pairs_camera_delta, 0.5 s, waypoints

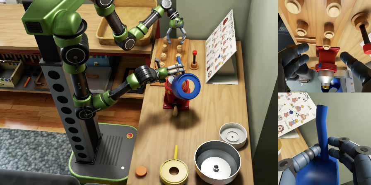R 217 -121 1698, 93 -24 27, 22 -22 -95, 9, tips 0 -13 143, 12 14 146, -12 13 146. L 231 -320 2069, -2 98 17, 98 5 -17, 55, tips 0 37 146, 12 -36 146, -12 -36 147. Base. Camera 2190, -9 -69 -72

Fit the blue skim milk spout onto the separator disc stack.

R: position x=-47 y=-72 z=+78 rotation rx=-34.9 ry=+10.1 rz=-12.5 grip=-9 thumb thumb_x=+0 thumb_y=+26 thumb_z=-14 index index_x=+0 index_y=-24 index_z=-12 middle middle_x=+0 middle_y=-24 middle_z=-13 | L: position x=+0 y=+0 z=+0 rotation rx=+0.1 ry=+0.1 rz=+0.0 grip=+1 thumb thumb_x=+0 thumb_y=+0 thumb_z=+0 index index_x=+0 index_y=+0 index_z=+0 | base forward=+0 left=+0 turn_left=+0.0
